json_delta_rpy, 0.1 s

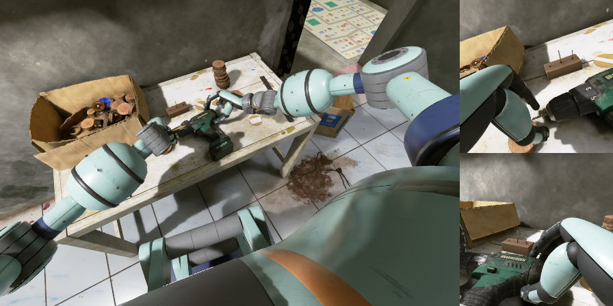R 620 -128 38, 9 69 -72, 89 27 37, 42, tips 15 14 124, 24 71 126, 6 70 125, -10 43 55. L 568 33 31, 17 -21 -96, -94 -33 -10, 17, tips 15 -24 124, 15 -69 126, 6 -43 74, -10 -40 66. Camera 111 -22 597, 49 -17 -85, -33 -95 0

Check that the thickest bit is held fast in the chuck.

{"right": {"grip": 0.28}, "left": {"position": {"x": 0.0, "y": 0.3, "z": -0.3}, "grip": 0.07, "index": {"index_x": 0.0, "index_y": 4.1, "index_z": 0.1}}}
